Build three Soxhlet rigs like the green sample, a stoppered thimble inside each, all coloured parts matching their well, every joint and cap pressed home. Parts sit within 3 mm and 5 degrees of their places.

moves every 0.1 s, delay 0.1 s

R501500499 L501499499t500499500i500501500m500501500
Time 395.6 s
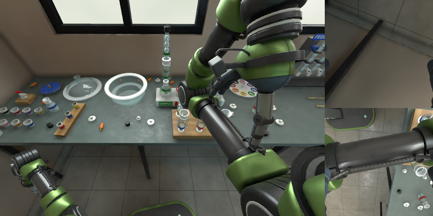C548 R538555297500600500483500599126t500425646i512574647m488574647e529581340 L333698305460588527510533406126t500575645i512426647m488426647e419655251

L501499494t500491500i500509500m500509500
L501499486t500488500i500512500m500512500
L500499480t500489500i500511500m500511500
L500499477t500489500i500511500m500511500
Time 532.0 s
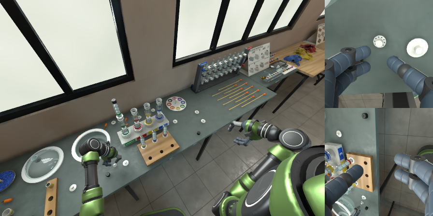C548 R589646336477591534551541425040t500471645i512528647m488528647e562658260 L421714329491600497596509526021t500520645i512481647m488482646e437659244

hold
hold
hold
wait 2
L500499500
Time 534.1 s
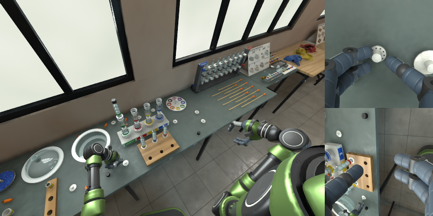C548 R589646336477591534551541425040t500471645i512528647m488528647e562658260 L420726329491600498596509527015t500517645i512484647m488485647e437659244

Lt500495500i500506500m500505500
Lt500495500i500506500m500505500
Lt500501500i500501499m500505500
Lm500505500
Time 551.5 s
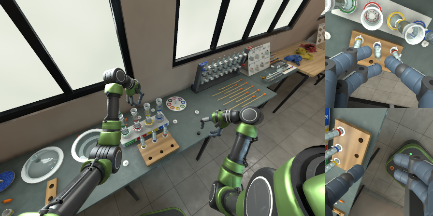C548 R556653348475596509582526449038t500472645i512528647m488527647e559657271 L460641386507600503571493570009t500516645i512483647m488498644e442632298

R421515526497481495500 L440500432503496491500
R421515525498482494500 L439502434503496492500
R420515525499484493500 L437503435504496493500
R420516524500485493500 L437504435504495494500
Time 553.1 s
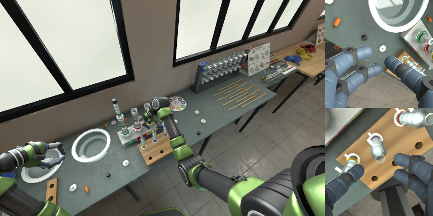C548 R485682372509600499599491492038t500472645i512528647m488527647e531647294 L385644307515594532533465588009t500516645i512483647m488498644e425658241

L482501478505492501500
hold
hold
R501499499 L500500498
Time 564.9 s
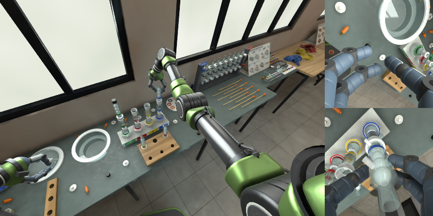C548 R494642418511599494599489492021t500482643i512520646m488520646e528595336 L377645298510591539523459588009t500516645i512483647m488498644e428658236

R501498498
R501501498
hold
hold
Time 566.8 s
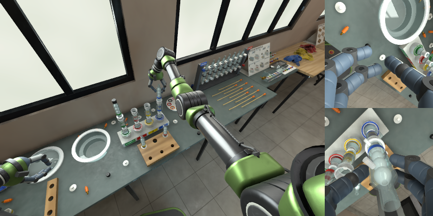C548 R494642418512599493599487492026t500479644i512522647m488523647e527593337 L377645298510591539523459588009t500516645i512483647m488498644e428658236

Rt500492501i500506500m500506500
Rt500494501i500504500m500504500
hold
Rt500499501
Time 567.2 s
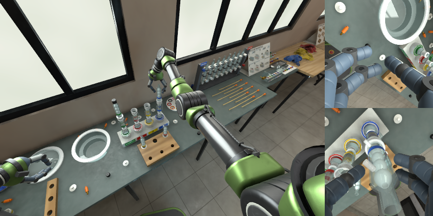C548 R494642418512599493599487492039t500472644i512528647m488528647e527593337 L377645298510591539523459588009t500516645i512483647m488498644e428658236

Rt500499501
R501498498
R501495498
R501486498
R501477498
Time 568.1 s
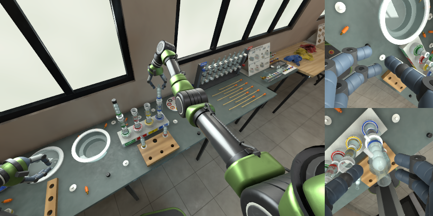C548 R494632418512599493599488492041t500470646i512528647m488529647e527591337 L377645298510591539523459588009t500516645i512483647m488498644e428658236

R498463488500500496500
R493472476499500493500
R487489462497500491500
R482509451495499491500
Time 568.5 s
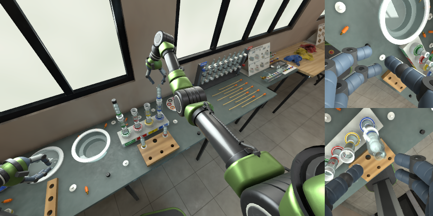C548 R493622414516598493598483492041t500470646i512528647m488529647e525589337 L377645298510591539523459588009t500516645i512483647m488498644e427658236

R477529445494497493500
R475543443495496496500
R474552444496495499500
R473556445498494502500
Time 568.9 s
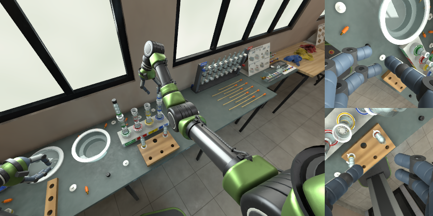C548 R485630397523597488597476496041t500470646i512528647m488529647e520603330 L377645298510591539523459588009t500516645i512483647m488498644e428658236

R474558446499494504500
R474559447501495505500
R475560447502496506500
R476561447503497507500
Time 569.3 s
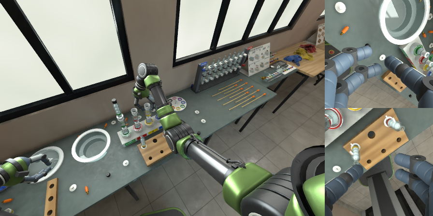C548 R476649381520597489598480502041t500470646i512528647m488529647e518622318 L377645298510591539523459588009t500516645i512483647m488498644e428658236

R478562449505498507500
R480562453506499508500
R485559462506501507500
R490553472506502506500
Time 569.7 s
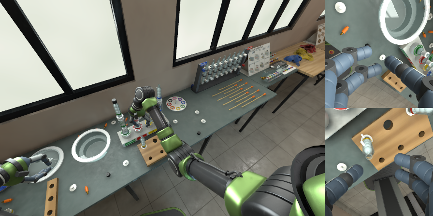C548 R468669366513599495599487503041t500470646i512528647m488529647e520638301 L377645298510591539523459588009t500516645i512483647m488498644e428658237

R495543483504502504500
R499531492503502503500
R500518497
hold
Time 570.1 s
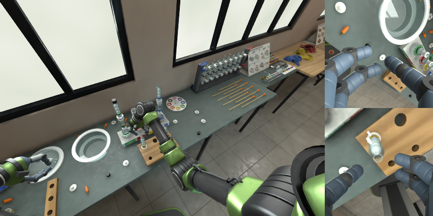C548 R466682361509600499600491501041t500470646i512528647m488529647e524646291 L377645298510591539523459588009t500516645i512483647m488498644e428658237

hold
hold
hold
R501508499m500499500
R501518500t500501500i500499500
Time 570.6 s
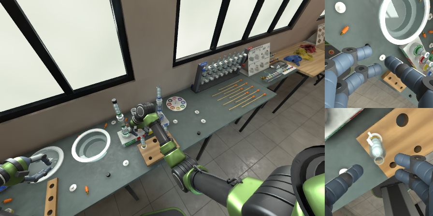C548 R466683361508600500600492500041t500470646i512528647m488529647e525647290 L377645298510591539523459588009t500516645i512483647m488498644e428658237

R501527500
R501530500501500500500
R501531499
R501532499
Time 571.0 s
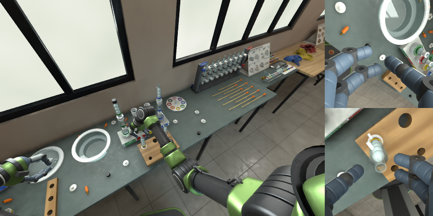C548 R466690361509600499600491500039t500471646i512528647m488528647e525647289 L377645298510591539523459588009t500516645i512483647m488498644e428658237

R501530499
R501527499
R501519499
hold
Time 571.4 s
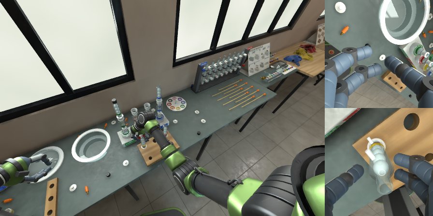C548 R466700361509600500600491500039t500471646i512528647m488528647e526648288 L377645298510591539523459588009t500516645i512483647m488498644e428658237

hold
hold
hold
Rt500504500i500496500m500495500
Rt500505500i500495500m500494500
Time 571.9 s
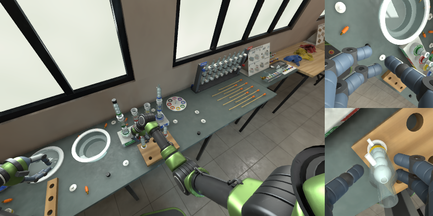C548 R466703361509600500600491500039t500471646i512528647m488528647e526648288 L377645298510591539523459588009t500516645i512483647m488498644e428658237

Rt500505500i500495500
Rt500505500i500495500m500494500
Rt500505500i500495500m500494500
Rt500505500i500495500m500494500
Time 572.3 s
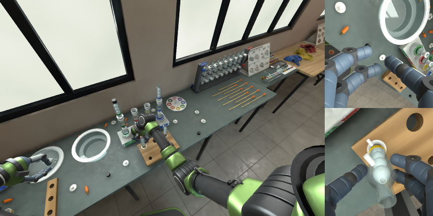C548 R466703361509600500600491500028t500477646i512522647m488522647e526648288 L377645298510591539523459588009t500516645i512483647m488498644e428658237

Rt500506498i500495499m500495498
Rt500520491i500485494m500485493
Rt500532483i500475489m500475488
Rt500534480i500473487m500472487
R501497499t500533481i500472487
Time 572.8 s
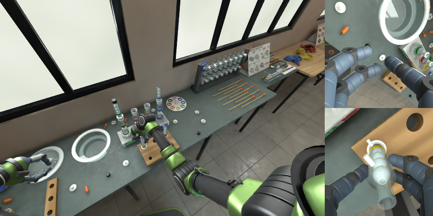C548 R466703361509600500600491500022t500481644i512520646m488520646e526648288 L377645298510591539523459588009t500516645i512483647m488498644e428658237

R501489499t500532482m500471487
R501478499
R501467500499499501500
R502457503
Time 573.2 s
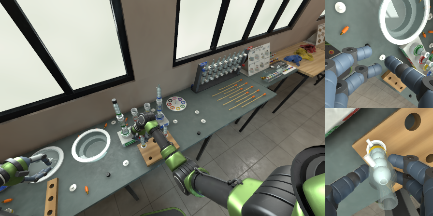C548 R466699361509600500600491500021t500481644i512520646m488520646e526648288 L377645298510591539523459588009t500516645i512483647m488498644e428658237

R503445510497498501500
R504435519496498500500
R504428528495497500500
R505426534495497499500
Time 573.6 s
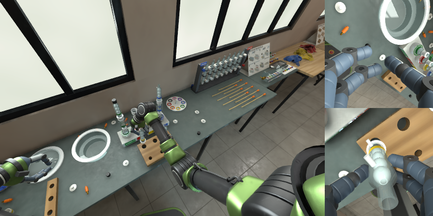C548 R466683364508600498600492503021t500481644i512520646m488520646e524645293 L377645298510591539523459588009t500516645i512483647m488498644e428658237

R506425537495497499500
R507425539495498499500
R507425540496499500500
R508426541497500501500
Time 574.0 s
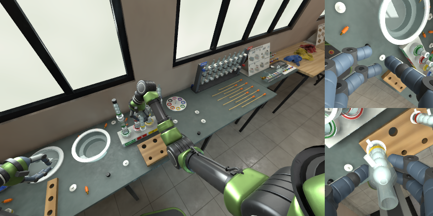C548 R468659376509599492599492506021t500481644i512520646m488520646e520633307 L377645298510591539523459588009t500516645i512483647m488498644e428658236

R509426542498501502500
R510429544499502503500
R511437545502502502500
R511449546506503501500
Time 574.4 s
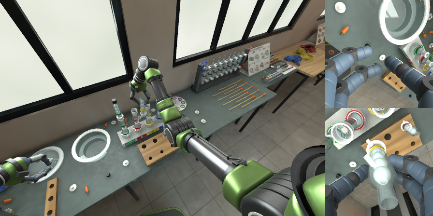C548 R470637390507599490600494505021t500481644i512520646m488520646e517616322 L377645298510591539523459588009t500516645i512483647m488498644e428658236

R510469542509503500500
R509489536510502498500
R506507524
R504515513504501498500
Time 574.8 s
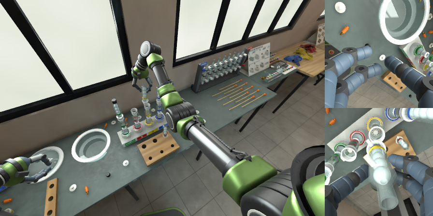C548 R473627403507600498600493502021t500481644i512520646m488520646e518603330 L377645298510591539523459588009t500516645i512483647m488498644e428658236

R502514504
hold
R501503499501500500500
Rt500531483
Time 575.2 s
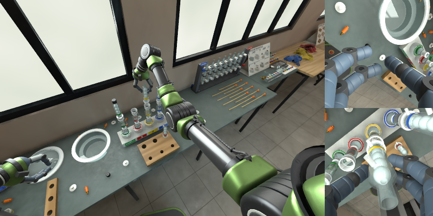C548 R474632405509600500600491501021t500481644i512520646m488520646e518602330 L377645298510591539523459588009t500516645i512483647m488498644e428658236

hold
hold
R502500498
R502502498500501500500
R502504498500501499500
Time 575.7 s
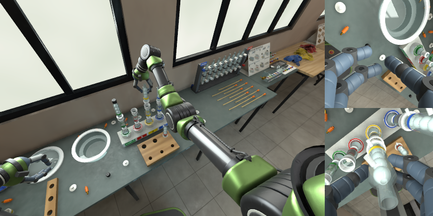C548 R474632405509600500600491501021t500481644i512520646m488520646e518603330 L377645298510591539523459588009t500516645i512483647m488498644e428658236

R501506499
R501506499
R501507499
R501506498501501500500
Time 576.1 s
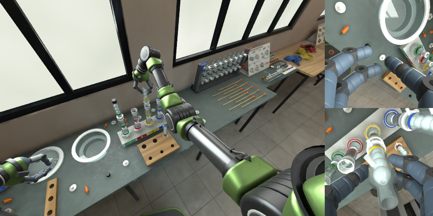C548 R474634405509600500600491500021t500481644i512520646m488520646e518604329 L377645298510591539523459588009t500516645i512483647m488498644e428658236

R502506498
R501506498
R502507499
R501507499
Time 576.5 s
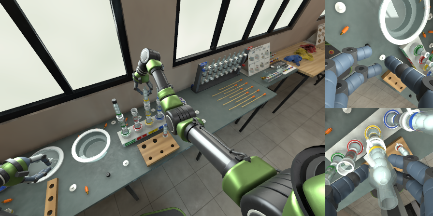C548 R474636405510600501600490499021t500481644i512520646m488520646e518605329 L377645298510591539523459588009t500516645i512483647m488498644e428658236

R502507499
R502506499
R502506499
R502506499
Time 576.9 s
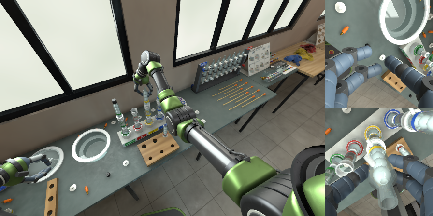C548 R474639405510600501600490499021t500481644i512520646m488520646e518606328 L377645298510591539523459588009t500516645i512483647m488498644e428658236

R501506499
R501506499
R501506499
R501506498
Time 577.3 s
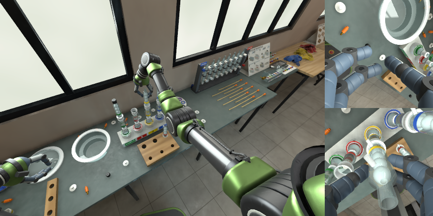C548 R474641405510600501600490499021t500481644i512520646m488520646e518607328 L377645298510591539523459588009t500516645i512483647m488498644e428658236

R502506498500500500500
R502508498
R502511499
R502513499t500530484i500471486
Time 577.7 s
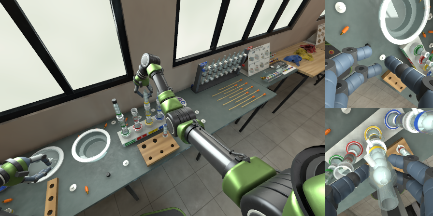C548 R473642406509600501600491499021t500482644i512520646m488520646e518607328 L377645298510591540523459588009t500516645i512483647m488498644e428659237

R502515499
R502517499t500532482i500473488
R502518499
R502520499
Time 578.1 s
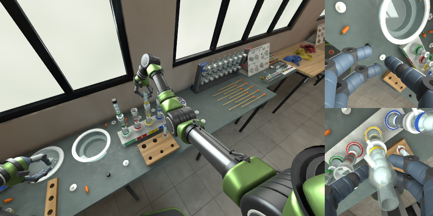C548 R473642407509600502600491499021t500482643i512520646m488520646e518607329 L377645299510591540523459588009t500516645i512483647m488498644e427659238

R501501501500500500500
R501500501
hold
hold
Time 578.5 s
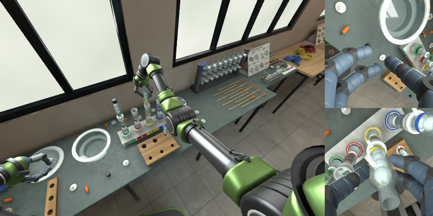C548 R473642407510599502599490499021t500482643i512521646m488520646e518606329 L377645299510591539523459588009t500516645i512483647m488498644e428658237

hold
hold
hold
hold
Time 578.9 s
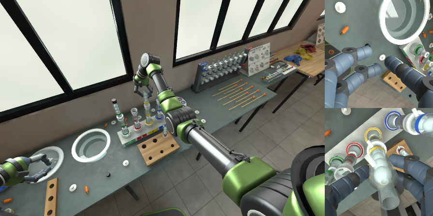C548 R473642406510599502600490499021t500482643i512520646m488520646e518607328 L377645298510591540523459588009t500516645i512483647m488498644e428659237

R501500500498500499500
R501498500496500497500
R501497499
R501496499
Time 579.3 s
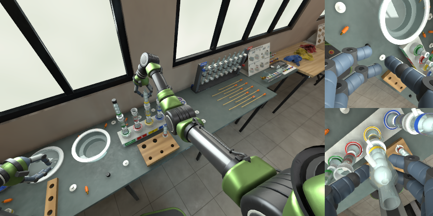C548 R473642406512599499599488499021t500482643i512521646m488520646e517605329 L377645298510591539523459588009t500516645i512483647m488498644e428658236

R502498498
R502500498
R502501498
hold
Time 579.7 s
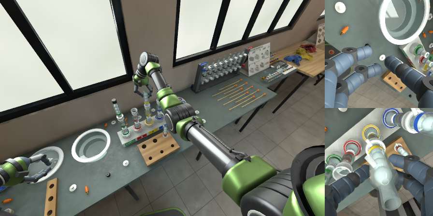C548 R473642406513599498599487500021t500482643i512521646m488521646e517603329 L377645298510591539523459588009t500516645i512483647m488498644e428658236

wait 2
Rt500524489i500478492m500477492
Rt500509497i500492498m500492498
Rt500499500i500501500m500501500
Rt500498500i500502500m500502500
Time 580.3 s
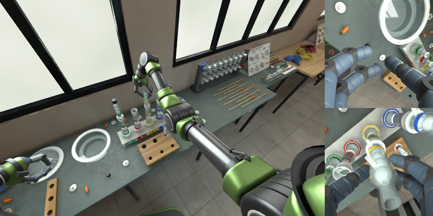C548 R473642406513599498599487500024t500481644i512522646m488522647e517603329 L377645298510591539523459588009t500516645i512483647m488498644e428658236

Rt500497500i500503500m500503500
Rt500497500i500503500m500503500
Rt500493501i500505500m500506500
Rt500493501m500504500
Rt500494501
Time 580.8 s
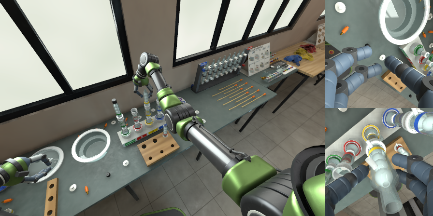C548 R473642406513599498599487500032t500477644i512526647m488526647e517604329 L377645298510591539523459588009t500516645i512483647m488498644e428658236

Rt500497501
hold
R501498499
R501496499
R501489499
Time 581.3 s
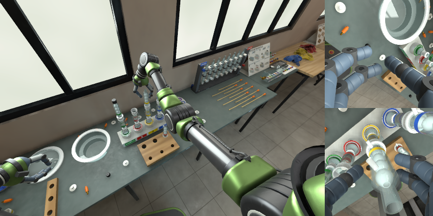C548 R473642406513599498599487500040t500471645i512529647m488528647e517604329 L377645298510591539523459588009t500516645i512483647m488498644e428658236

R502480499
R502471499500500500500
R502465498
R502462498t500499500
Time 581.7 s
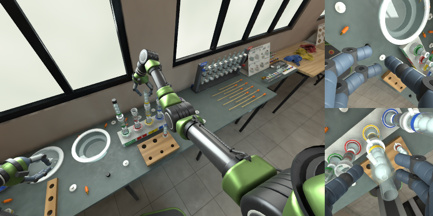C548 R473637406513599498599487500040t500471645i512529647m488528647e517602330 L377645298510591539523459588009t500516645i512483647m488498644e428658236

R502461497
R504466491499497502500
R507473482498494504500
R513491470497491505500
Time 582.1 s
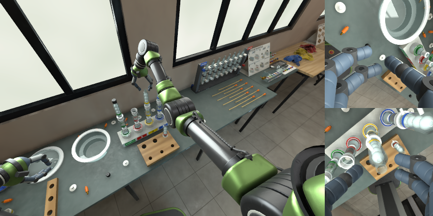C548 R473626405512599498599488500041t500470645i512529647m488528647e516597331 L377645298510591539523459588009t500516645i512483647m488498644e428658236

R519510463496490506500
R526533462498492504500
R531550466500495502500
R536563471503497499500
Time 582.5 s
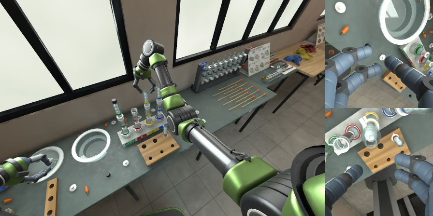C548 R478626396507600496599494510041t500470645i512529647m488528647e520609328 L377645298510591539523459588009t500516645i512483647m488498644e428658236

R538568475505498497500
R540570478506499496500
R541570481505500496500
R541571485503503497500
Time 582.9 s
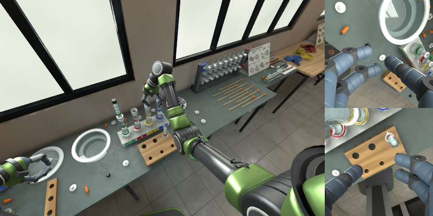C548 R489647388509600501599491512041t500470645i512529647m488528647e527628316 L377645298510591539523459588009t500516645i512483647m488498644e428658236

R540570489500506499500
R534567493498508501500
R527560496497509502500
R517548497498508502500
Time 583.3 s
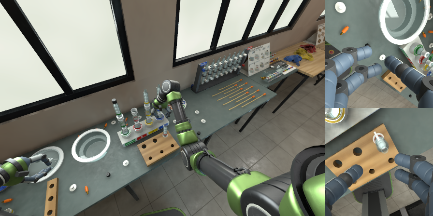C548 R501669384511599502599489507041t500470645i512529647m488528647e535640305 L377645298510591539523459588009t500516645i512483647m488498644e428658237

R509535498
R504521499
hold
hold
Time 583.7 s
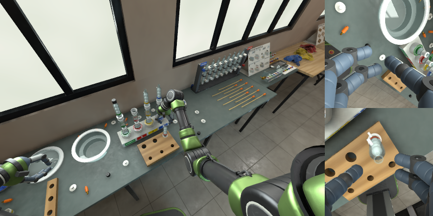C548 R505682383509600499600491501041t500470645i512529647m488528647e538643302 L377645298510591539523459588009t500516645i512483647m488498644e427658236

hold
hold
R500509499m500499500
R500518499501500501500t500504499i500497499m500496499
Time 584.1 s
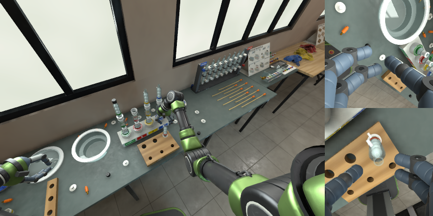C548 R505683383509600500600491501041t500470645i512529647m488528647e538643301 L377645298510591539523459588009t500516645i512483647m488498644e428658237

R500527498t500500501i500499500m500499500
R500530498t500504499i500497499m500496499
R501531499t500500501i500500501m500501500
R501532499
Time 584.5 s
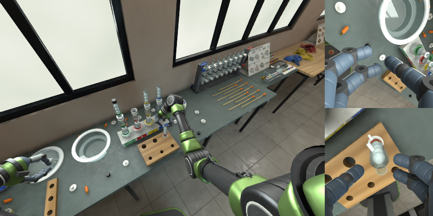C548 R505691383508600500600492501036t500472645i512527646m488526646e538644300 L377645298510591539523459588009t500516645i512483647m488498644e428658237

R501531499
R501527499t500499500
R501519499
hold
